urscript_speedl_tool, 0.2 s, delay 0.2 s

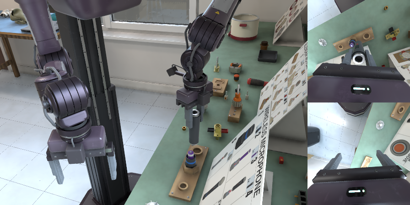R -181 481 481, 0 100 0, 100 0 5, 110. L 94 530 743, 0 100 0, 76 0 65, 37. Base. Camera 1491, -3 52 85, 100 6 0

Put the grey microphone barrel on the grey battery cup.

speedl(in_tool([0.002, -0.001, -0.001, 0.00, 0.00, 0.00]), a=5) # right
rq_move(0) # right
speedl(in_tool([-0.016, -0.028, 0.001, 0.00, -0.01, 0.04]), a=5) # left
rq_move(192) # left
set_base([0.000, 0.000, 0.00])
